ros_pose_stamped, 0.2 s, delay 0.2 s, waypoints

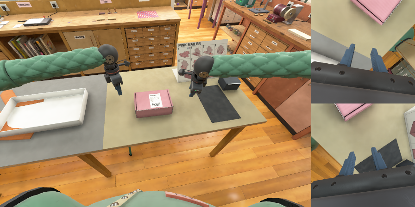R 672 -175 223, 27 3 -96, 96 -9 27, 40. L 658 231 228, -4 -1 -100, -85 -53 4, 40. Base. Head 2 50. Camera 141 4 751, 64 2 -77, 4 -100 0
right_pose: {position: {x: 0.6719, y: -0.1747, z: 0.2234}, orientation: {x: 0.729, y: 0.670, z: 0.111, w: 0.084}}
right_gripper: {position: 0.0403}
left_pose: {position: {x: 0.6582, y: 0.2305, z: 0.2281}, orientation: {x: 0.875, y: -0.483, z: -0.015, w: 0.017}}
left_gripper: {position: 0.0400}
base: {forward: 0.0000, left: 0.0000, turn_left: 0.000}
head: {pan: 0.039, tilt: 0.873}

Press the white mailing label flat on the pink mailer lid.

right_pose: {position: {x: 0.6727, y: -0.1751, z: 0.2228}, orientation: {x: 0.727, y: 0.672, z: 0.114, w: 0.084}}
left_pose: {position: {x: 0.6945, y: 0.1485, z: 0.1926}, orientation: {x: 0.828, y: -0.552, z: -0.059, w: 0.079}}
left_gripper: {position: 0.0000}
head: {pan: 0.033, tilt: 0.870}
